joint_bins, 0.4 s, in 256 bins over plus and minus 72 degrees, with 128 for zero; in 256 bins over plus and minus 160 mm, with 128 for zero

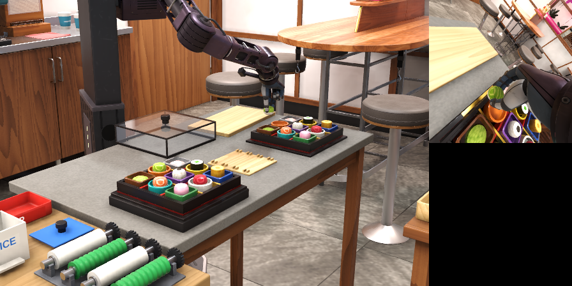R joints -3 64 -23 97 86 -41 -46, 384 -308 94, 0 1 -100, 68 73 0, 26, tips 13 20 105, 19 59 105, 6 58 105, -9 34 52, -18 33 47. Torso joints 831. Base. Camera -461 -1998 607, 34 88 -32, 93 -36 -1

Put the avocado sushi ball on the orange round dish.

137 123 128 113 134 121 116 36 128 128 128 128 128 128 128 128 128 128 128 128 128 128 128 128 128 128 128
